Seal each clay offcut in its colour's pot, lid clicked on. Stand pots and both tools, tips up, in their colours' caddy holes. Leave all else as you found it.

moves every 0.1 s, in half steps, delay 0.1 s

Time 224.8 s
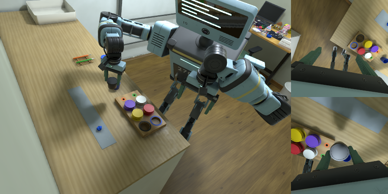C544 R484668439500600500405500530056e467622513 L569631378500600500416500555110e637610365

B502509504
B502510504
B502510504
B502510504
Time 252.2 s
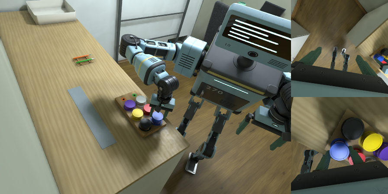C544 R546687404500600500401500517056e500627466 L620631343500600500410500544110e689610340

R500512500500500500508
hold
hold
hold
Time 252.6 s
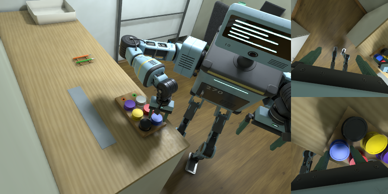C544 R546689404500600500401500517064e500628466 L620631343500600500410500544110e689610340

hold
R498478502
R492458506498504500500
R466456524496522502500
R434464546494542506500
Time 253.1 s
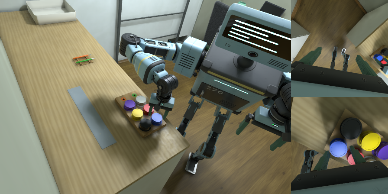C544 R543683406499600499403499524064e500626471 L620631342500600500410500544110e689610340

R414478558492554506500
R408490562490562506462
R408496562488566508500
R408498560488568508500
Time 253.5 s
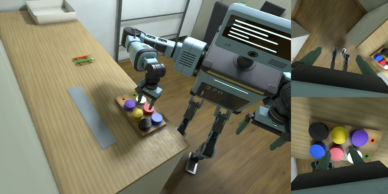C544 R526679418493600494419498559050e501628489 L620631343500600500410500544110e689610340

R412500558486566506500
R414500558484566504500
R416500558482568504500
R420500556480566504500e540526572
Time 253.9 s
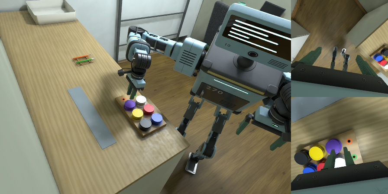C544 R507679431485598488458505591026e508635511 L620631343500600500410500544110e689610340

R424500558480564502500e542522566
R424498560478566500500e544520562
R428498560476566500500
R428498562474564500500
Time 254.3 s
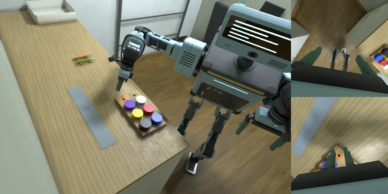C544 R488679445476595481512522597026e519641528 L620631343500600500410500544110e688611340

R432500562474564498500
R436500564474562496500
R436498566472562496500
R438498568470562496500e540524530
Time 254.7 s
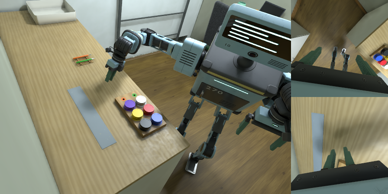C544 R474679459468592476555539574026e528648536 L620631343500600500410500544110e688611340

R440498570468562494500e538524526
R440500574466560492500e536524522
R444500574466558492500e532528516
R444498576466560492500
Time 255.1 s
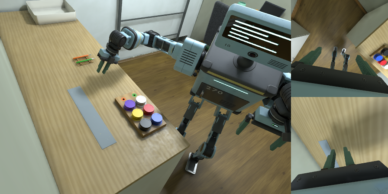C544 R462679473462588470580547536026e534652540 L620631343500600500410500544110e688611340

R446498578464558490500
R448498582462556488500
R450498584462556488500
R448498588462556488500
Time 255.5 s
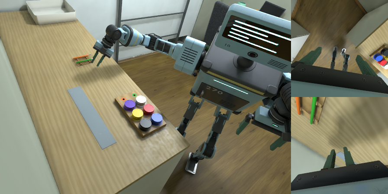C544 R450678490455582465589543486026e539658542 L620631343500600500410500544110e688611340

R448498590460554488500
R446500592458552486500e494508492
R444502596458550486500
R446506594460546486500
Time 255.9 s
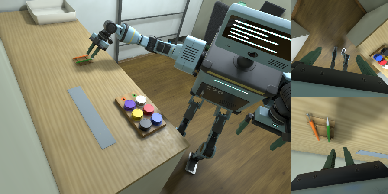C544 R439678510448576460578522441026e540662541 L620631343500600500410500544110e688611340

R450516586468538488500
R456526574476528490500
R472530548488516496500
R486528522
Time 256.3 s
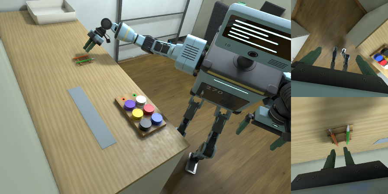C544 R429682528444571457560500420026e534661537 L620631343500600500410500544110e689610340

R496516506
hold
R500500500500500500500
hold
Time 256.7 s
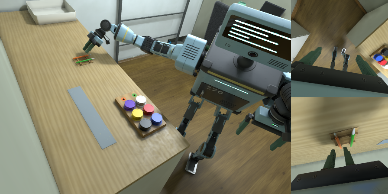C544 R428685529443571458560500420026e533661535 L620631343500600500410500544110e689610340

hold
R490508492
R482520486
R476534484
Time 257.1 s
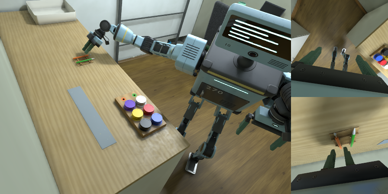C544 R427687529443571458560500420026e532661535 L620631343500600500410500544110e689610340

R478540486
R486536490
R496524496
R500512500
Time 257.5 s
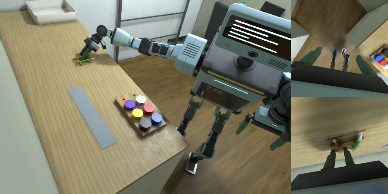C544 R423695526443571458560500420026e528663531 L620631343500600500410500544110e689610340

hold
hold
R500500500500500500474
hold
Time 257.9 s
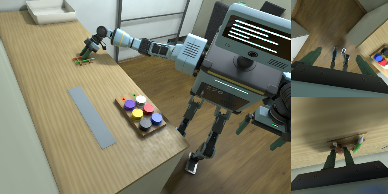C544 R423695526443571458560500420025e529663531 L620631343500600500410500544110e689610340

hold
hold
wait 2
R502478500
R502456498502498502500
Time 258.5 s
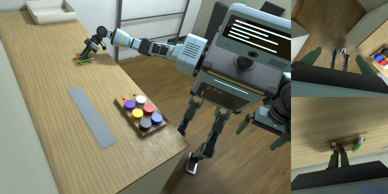C544 R423695526443571458560500420009e529663531 L620631343500600500410500544110e689610340

R508434490514480508500
R518426480526458516500
R530430466530448522500
R540446454530446524500e518492522
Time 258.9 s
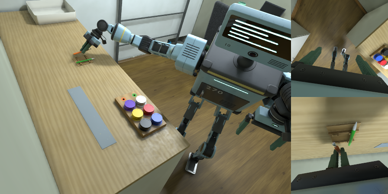C544 R426680523446572456574515435009e530659534 L620631343500600500410500544110e689610340

R546464448530444524500
R548476444530444524500
R548486442528444526500
R548494442526442526500
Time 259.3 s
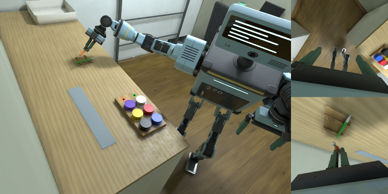C544 R434673513451573452587539470009e533659537 L620631343500600500410500544110e688611340

R548500444526442526500
R548502444524444528500
R548502446522444530500
R546500446522442530500
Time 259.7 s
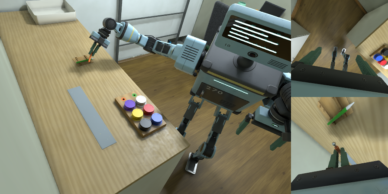C544 R445673500458574447580558517009e538662539 L620631343500600500410500544110e688611340

R544500446522442530500
R544500446520442530500
R546500448520444530500e508502504
R546500448518444532500e510504504
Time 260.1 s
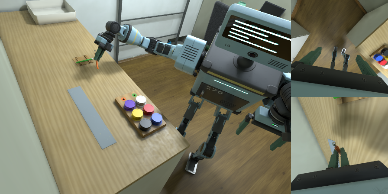C544 R455673489465574442549567556009e541665540 L620631343500600500410500544110e688611340

R546500448516442532500e508506502
R544500448516442534500
R546500448516444534500
R546500448514444534500
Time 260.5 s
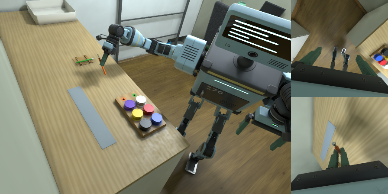C544 R466673476473574438497563577009e542666540 L620631343500600500410500544110e688611340

R546500446512442536500
R546500444510444536500
R548498444510444536500
R550498444508442536500
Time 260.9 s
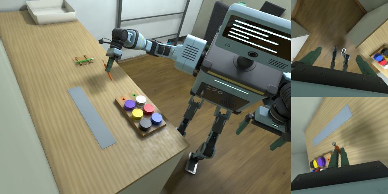C544 R475673465479573435455551573009e542668539 L620631343500600500410500544110e688611340

R550498442506444538500
R552500440506444538500
R554500438506444538500
R556502436504444538500
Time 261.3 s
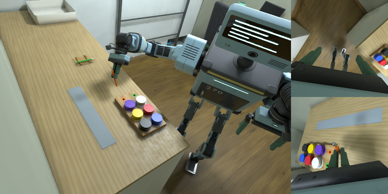C544 R486672453487572432417529547009e541669538 L620631343500600500410500544110e688611340

R554504436502448536500
R550506440500456532500
R538510456500474520500
R524510474
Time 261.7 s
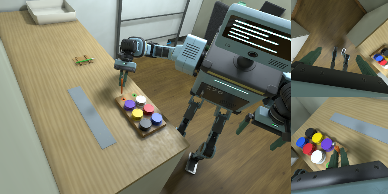C544 R499674438494571430400501509009e537669535 L620631343500600500410500544110e688611340

R510506488
hold
hold
R500500500
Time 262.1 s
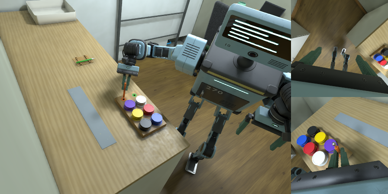C544 R501675435494571430400500508009e537669535 L620631343500600500410500544110e688611340

hold
R500504498
R500508496500500498500
R500510496
R500510498e504498506
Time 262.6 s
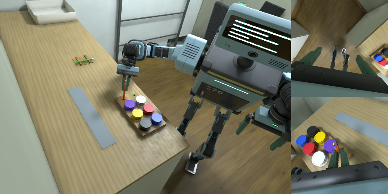C544 R501676435495571430400501508009e537669534 L620631343500600500410500544110e688611340

R500512500
R502512500
R500510500
R500510500
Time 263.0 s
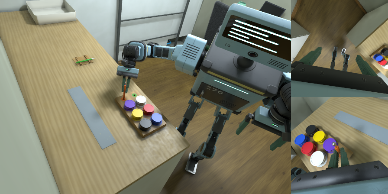C544 R501679434495571430400501508009e538670535 L620631343500600500410500544110e688611340

R500512502
R500512502
R500510500
R500510500
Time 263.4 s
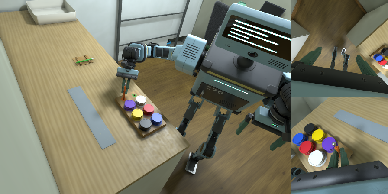C544 R501681435495571430400501508009e538670535 L620631343500600500410500544110e688611340

R500510500
R500510500
R500508500
hold
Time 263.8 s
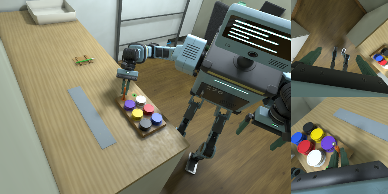C544 R501682435495571429400501508009e539671536 L620631343500600500410500544110e688611340

R500506500500500500500
hold
R500500500500500500500
hold
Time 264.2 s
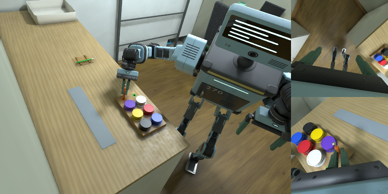C544 R501682435494570429400500508009e540671536 L620631343500600500410500544110e688611340

hold
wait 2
R500500500500500500515
hold
hold
